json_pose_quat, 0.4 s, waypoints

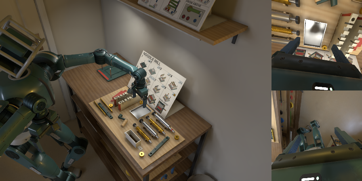R 281 -266 1114, -1 0 -100, -26 -97 0, 110. L 597 221 914, -1 0 -100, -67 74 0, 103. Base. Camera 719 -757 1854, -11 75 -65, 99 14 0
{"right": {"position": [0.281, -0.266, 1.114], "rotation": [0.000, -0.992, 0.130, 0.003], "gripper": 0.110}, "left": {"position": [0.597, 0.221, 0.914], "rotation": [0.003, 0.362, -0.932, 0.001], "gripper": 0.103}, "base": [0.000, 0.000, 0.000]}

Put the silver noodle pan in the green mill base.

{"left": {"position": [0.608, 0.214, 0.844], "rotation": [0.000, 0.385, -0.923, 0.004]}}
